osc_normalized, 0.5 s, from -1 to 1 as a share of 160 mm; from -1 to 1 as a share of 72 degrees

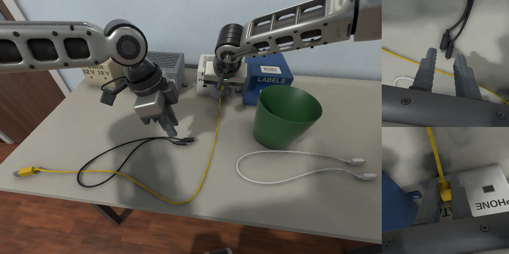R 578 -185 841, 43 -12 -90, 28 96 0, 15. L 414 -14 870, -6 -29 -96, 98 -19 0, 24. Base. Head -9 47. Camera 119 -12 1187, 67 -11 -74, -16 -99 0

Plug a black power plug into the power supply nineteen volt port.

[0.000, 0.000, 0.000, 0.000, 0.000, 0.000, 1.00, 0.008, -0.289, -0.262, -0.031, 0.009, 0.051, 0.67, 0.000, 0.000, 0.000, 0.000, 0.000]
